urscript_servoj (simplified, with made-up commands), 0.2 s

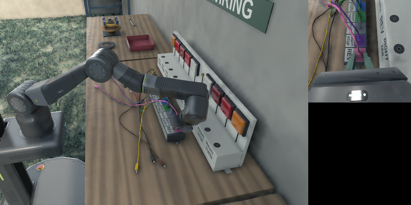R joints 26 69 24 31 105 -117, 689 -248 842, -5 58 -81, 100 8 0, 24. Torso joints 343. Base. Camera 407 -982 1520, 19 79 -58, 97 -23 0
servoj([0.4577, 1.1975, 0.4218, 0.5429, 1.8285, -2.0488])
rq_move(198)
set_torso([0.343])
set_base([0.000, 0.000, 0.0000])

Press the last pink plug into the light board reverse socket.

servoj([0.4640, 1.1743, 0.4171, 0.5282, 1.8291, -2.0130])
set_base([0.000, 0.000, 0.0003])
